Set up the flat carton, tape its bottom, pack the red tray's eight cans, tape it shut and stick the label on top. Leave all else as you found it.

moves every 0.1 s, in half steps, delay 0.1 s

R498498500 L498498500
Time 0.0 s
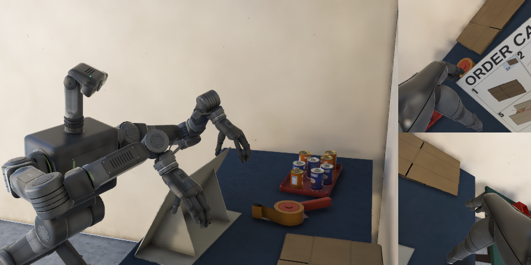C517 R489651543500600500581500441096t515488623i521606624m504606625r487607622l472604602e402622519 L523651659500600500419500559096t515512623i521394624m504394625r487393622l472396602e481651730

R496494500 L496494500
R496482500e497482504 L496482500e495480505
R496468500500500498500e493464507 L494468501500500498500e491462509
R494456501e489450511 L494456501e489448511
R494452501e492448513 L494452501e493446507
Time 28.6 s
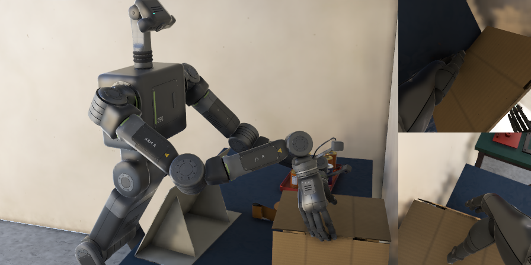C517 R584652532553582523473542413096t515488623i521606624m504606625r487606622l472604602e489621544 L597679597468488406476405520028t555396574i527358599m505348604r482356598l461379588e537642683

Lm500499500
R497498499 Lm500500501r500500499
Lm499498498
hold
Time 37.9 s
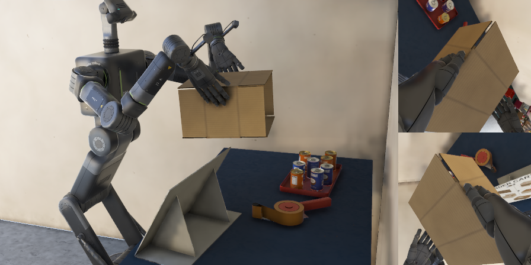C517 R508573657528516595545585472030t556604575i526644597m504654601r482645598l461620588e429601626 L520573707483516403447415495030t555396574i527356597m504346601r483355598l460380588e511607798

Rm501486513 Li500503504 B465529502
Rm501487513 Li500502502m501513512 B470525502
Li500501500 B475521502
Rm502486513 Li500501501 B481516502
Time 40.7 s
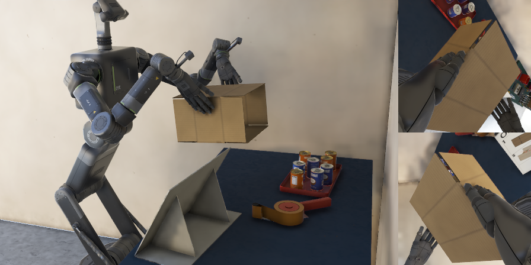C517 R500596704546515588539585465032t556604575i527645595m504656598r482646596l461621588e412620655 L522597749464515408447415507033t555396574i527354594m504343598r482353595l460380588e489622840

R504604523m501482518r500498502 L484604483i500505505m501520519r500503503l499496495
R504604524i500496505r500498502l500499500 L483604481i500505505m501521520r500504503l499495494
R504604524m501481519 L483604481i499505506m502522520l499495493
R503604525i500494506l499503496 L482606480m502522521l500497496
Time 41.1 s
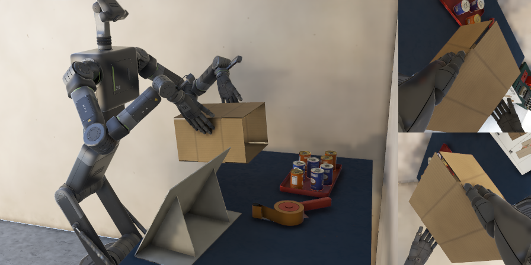C517 R500617704546516588539585464033t556604575i527646594m504657597r482646595l461620589e403631658 L522618749465516408447415506032t555396574i527355595m504344599r482354595l460379588e481632845

R503602525m501479520l499504495 L482604480m502522521r499503503l500501500
R503600527i500494507m501478521l499504495 L481602478i500506506m501523521r499503504
R503596527i501495506m501477522r500497503 L479594479i500506507m501522520l500501500
R504582529m501477522r500497504 L479582477r500504505l500497496
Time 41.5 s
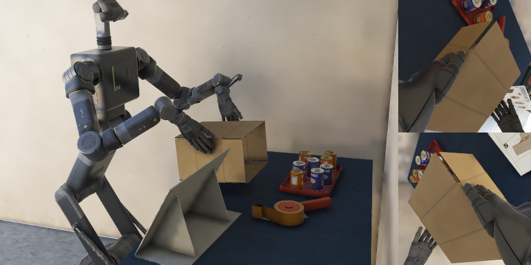C517 R500638704546517587538585464032t556604575i527645595m504657598r482646596l461620589e395639662 L522639748465516408447416505031t555396574i527355595m504345600r482355596l461381590e473639846

R504562529i501494507m501476522 L479562477i500506507r500503504
R503536527i500493508m501475523 L481538478487508506500m502522520r500504504l499496495
R504518523513492494500r501497504 L483520481m502523520r500504504
R499508512511492495500m501474523 L489508494489508505500r500503504
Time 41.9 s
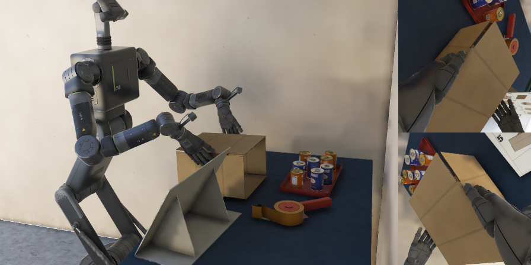C517 R500651704546517587538585463032t556604575i527644596m504656599r482645597l461620588e392643665 L522653748466517408446416504031t555396574i527356596m504345601r483356598l461380589e468643846

R490504492510492493500 L499504512489508505500i498506506r499503504
R477516482505488482500r499499501 L494516527486514493500m501522517
R462536489495478465500i500502498m501477517r499502498 L478538534477522473500i499501501m501520515r500497497
R447556500487470451500i500504495m501484511r499502497 L462558537471530456500i500496496m500516511r500496495
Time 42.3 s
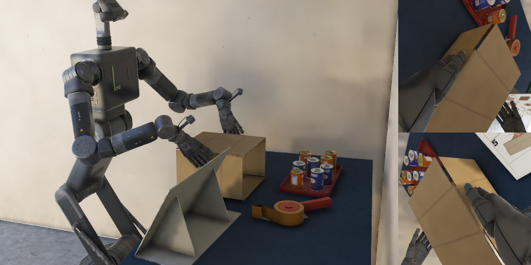C517 R498654701545517588541583463022t556604575i527638603m504643612r483642600l461620588e388643664 L523655752464517408444417507023t555396574i526362602m505355611r482360602l461380589e467643848

R439566506481468443500i500504495m501489507 L454566539470532448500i501495495r500496496
R438572508478468442500i500503497m499495503 L450572536472532447500m497507505
R440578508479468444500m497498500r500501499 L449578534472534449500m496502502
R443578504478468446500m496503498 L451578533474534448500m494499500
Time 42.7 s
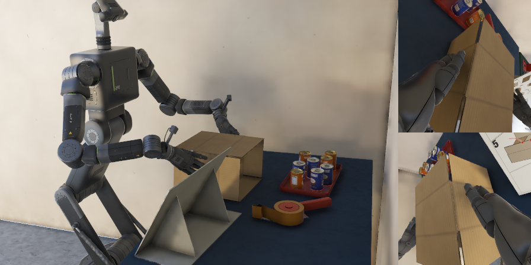C517 R486664700534517593574557463019t556604575i527643597m511632620r482644598l461621588e373648668 L516666760453517413423444531020t555396575i527357597m511365618r482355597l460380588e454649853

R442578502478468446500m495504497 L452576535474534448500m494497498
R452560502480474456500m494505497 L463558530478526457500m494496497
R472532502489486476500m494506496 L480530518487514477500m494495496
Rm493506496 Lm497493495
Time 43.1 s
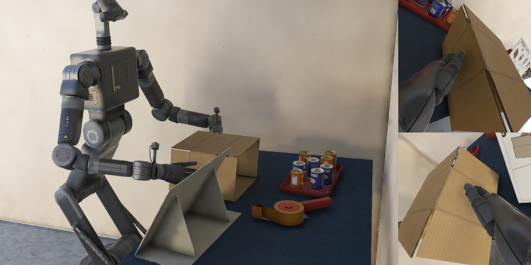C517 R475679701522522595594521473022t556604575i527644597m507637616r482645597l461621588e366654677 L507680767443522421418480553023t555396574i527357597m505361615r482355597l460379588e444654850

Rm497509493 Lm501491492
Rm500510491 Lm503491492
R502500499m502508492 Lm502493493
Rm502505494 Lm501496495
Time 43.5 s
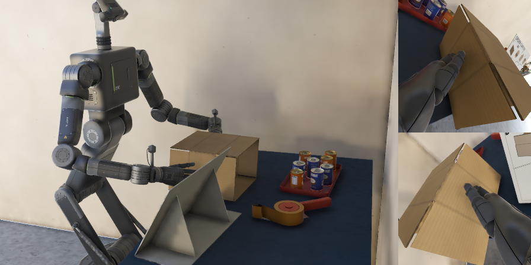C517 R474680701521523595595518475027t555604575i527644597m502648608r482645597l461621588e366654678 L506681768442522421418483555028t555396574i527357597m504350606r482355597l460379588e444655849

R502502499 Lm500499498
R502502499m501502498 L502498499m500501500
Lm500501500
Lm500497495
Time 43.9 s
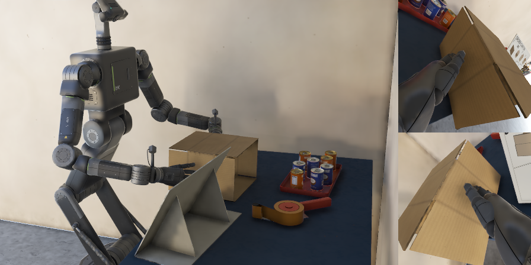C517 R474680701521523595595518475030t555604575i527644597m504653602r482645597l461621588e366654678 L506681768442522421418483555028t555396574i527357597m504350606r482355597l460379588e444655849

R500500500 L500500500
hold
R496500500 L496500500502500499500
R473500503498504501500 L476496504504502498500
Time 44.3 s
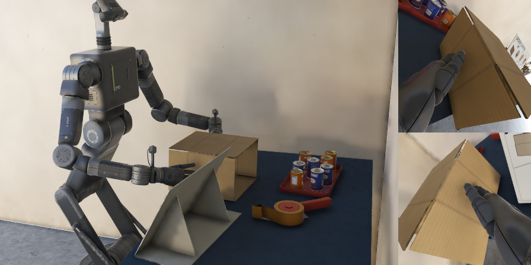C517 R474680701521523595595518475030t555604575i527644597m505654602r482645597l460621588e366654678 L507681768442522422418483555028t555396574i527357597m504350606r482355597l460379588e444655849

R450500512498506501500 L454494505m500501500
R451498527 L444492497504504498500m500497496
R470494540 L447490485502506499500
R490492531 L468490484501506502500
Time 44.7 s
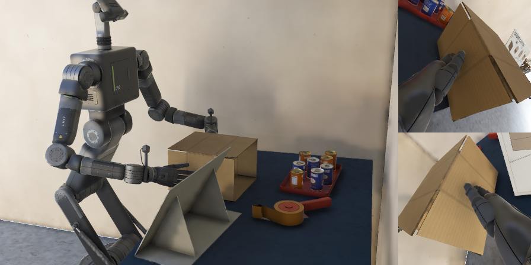C517 R467681703523524594594518472030t555604575i527644597m505654602r482645597l460621588e358653680 L499681768441525423419482556027t555396574i527357597m504352608r482355597l460379588e439655853

R500492515501500502500i500501499m501500500 L490490492500504504500l500501500
R505480506502498505500i501500499m502497503 L498480495501504506500m502498497
R506460504505496511500m502496504 L499460494505502511500i501501501m503498497l500497497
R507420501513494523500i501498502l500499501 L504420494511502524500
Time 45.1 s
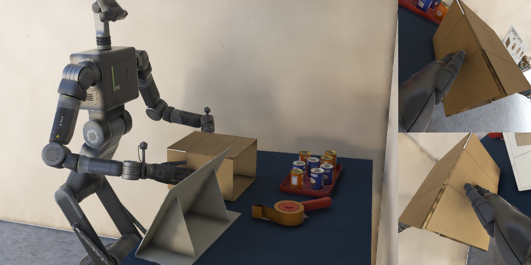C517 R466679707525524594593520470033t555604575i526646594m503657598r482645597l460621588e355653680 L496679767440524424420480557030t555396574i526355596m502348604r482355597l461381590e438654855

R512384501521494537500i501498502m502497504l500502497 L508386494518502540500m503499497
R522368499527494549500i501499500m503497504 L514370492523504551500i501502502m504499497l500500499
R529370496528494557500m503497504 L519370489526502556500i501503503m504499497
R536382492530494561500m503496504 L527380486525502561500m504499497
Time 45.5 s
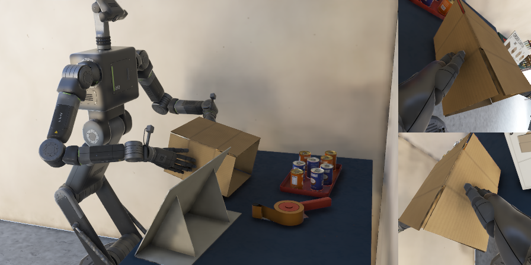C517 R468659706519517597586544475030t555604575i526643598m503655600r482645597l461620589e359644666 L497659767436519425427456552031t555396574i526355595m503347602r482355598l461378587e447647862

R540392491532494560500i502500498m503496504 L534390483526502563500i501503504m504500496l499497496
R547410487533494562500i502500498m503496504 L540408482527502565500m504499495
R551430488533494562500i502501497m503496505l499502497 L544432480527502565500m504499496l499497496
R557454485533494562500i501502496 L547456479525502565500i500505505m503500498
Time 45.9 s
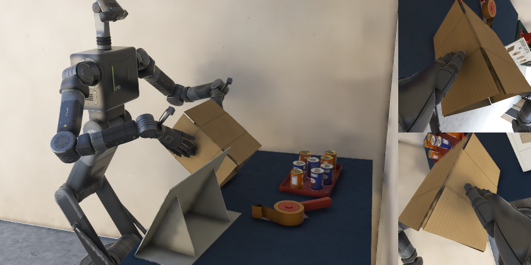C517 R475638704514505599560579488029t556604575i527642599m504653602r482645597l461621588e376635655 L504638764432506427452421538031t555396574i527354594m504346599r482355598l461380588e467636860

R561474484532494560500i501503495 L551474477525502565500m502500499
R562494483529496555500i501503494m502498503 L553494476522502558500i500506506
R560508482525496546500i501503494 L554508473520502548500m501500501
R555516482517498528500i501503494m502497503 L551516472509500529500i500504505
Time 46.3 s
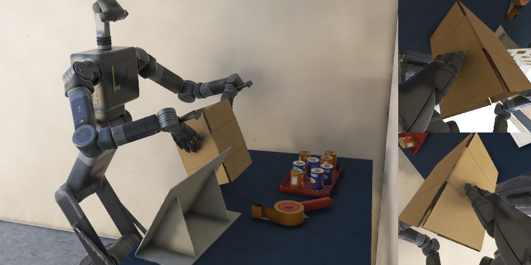C517 R487633700513491599523597506030t556604575i527644596m505654602r482645597l461620588e397630655 L515633761434491426490403521031t555396574i527356595m506346597r482355598l461380588e481630847

R553516482i501504493m501494506 L549516473501500513500m501500502
R548516485i501503493m501494505 L542518477i500504505m500501502
R539514484i500503493m501498502 L537514481498502501500i500505506m500501502
R514508474501498497500i500503493m501497503 L528508505499502498500m501501502
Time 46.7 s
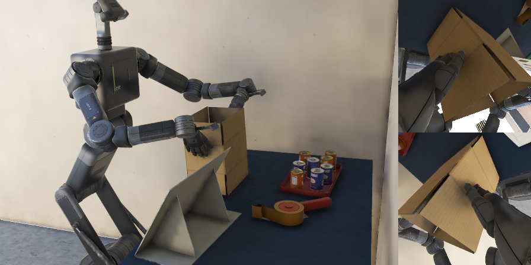C517 R497637695514486598510599512031t556604575i528647593m505653602r482645597l461620588e410627659 L525637756435487425503401515031t555396574i527356596m505345598r482355598l461380588e488626835

R489494461498498495500i500503494 L520494530499502494500m501501502
R463454466488500479500i500499501m500499501 L500454548491500475500i500501501m500502504
R449412484479500459500i500498503m499502498 L478412549481500458500i500497497m499501502
R440382499474500444500i500498503 L462382546475500445500i500496496m499500501
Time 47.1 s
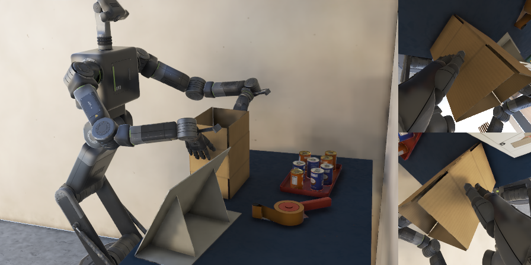C517 R497636689512489599515598509031t556604575i527648592m506651605r482645597l461620588e410625657 L530636760434490426497401517028t555396574i527360601m506347601r482355598l461380588e489623836

R442376502473500440500m499502498 L460376542473502440500
R452394502472496438500 L467394533472504438500
R467422500472492438500 L477424521472508438500i500499499
R485458500473488440500 L490458511473512440500i500500499
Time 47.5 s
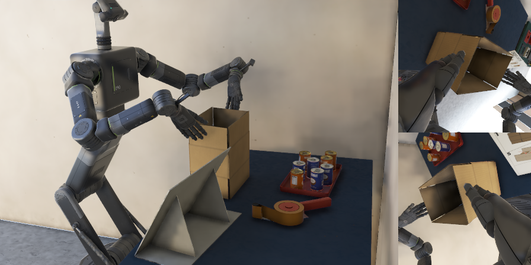C517 R486614689510504599552585491031t556604575i527645595m504653602r482645597l461621588e395623649 L522614769432504427459415533030t555396574i527356597m505347602r482355598l461379588e484622852

R496484500471484441500 L497482503474516437500
R504506500469482442500 L503506497475518439500
R509520500469480442500 L505520491476520438500
R512528501469480442500 L508528490476520438500
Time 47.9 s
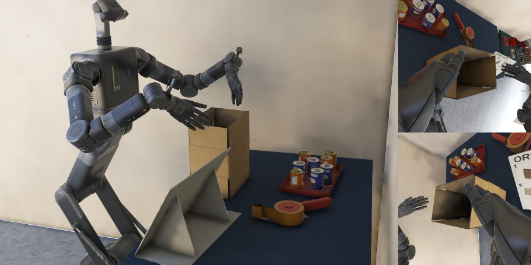C517 R485610689505521598583554484031t556604575i527645595m504653602r482645597l461621588e392625649 L522610770430521432433446551030t555396574i527357596m505347602r482355598l461379588e481625854

R513532501467480442500 L508532490478520437500i500500501
R513532501467480442500 L508532490478520437500
R512532501466480441500 L506532489478520437500
R512532501468480440500 L506532489478522437500i500501500
